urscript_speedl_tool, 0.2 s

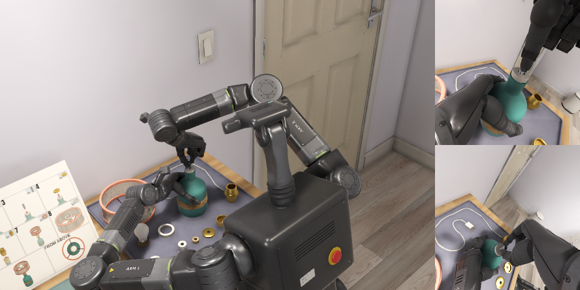R -121 956 1251, -1 100 1, 69 0 73, 2, tips 13 34 124, 16 57 125, 7 45 62, -10 42 56, -22 42 51. L -113 1076 1253, 81 57 15, 17 1 -98, 96, tips 16 9 122, 21 -106 123, 4 -99 126, -12 -100 122, -28 -99 105. Base. Camera 1910, -2 58 81, 100 3 0

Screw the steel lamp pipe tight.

speedl(in_tool([0.000, 0.000, 0.000, 0.00, 0.00, 0.00]), a=5) # right
rq_move(242) # right
set_thumb([0.001, -0.017, 0.001]) # right
set_index([0.000, 0.015, 0.001]) # right
set_middle([0.000, 0.000, 0.000]) # right
set_ring([0.000, 0.000, 0.000]) # right
set_little([0.000, 0.000, 0.000]) # right
speedl(in_tool([0.000, 0.000, 0.000, 0.00, 0.00, 0.00]), a=5) # left
rq_move(39) # left
set_thumb([0.000, 0.000, 0.000]) # left
set_index([0.000, 0.000, 0.000]) # left
set_middle([0.000, 0.000, 0.000]) # left
set_ring([0.000, 0.000, 0.000]) # left
set_little([0.000, 0.000, 0.000]) # left
set_base([0.000, 0.000, 0.00])
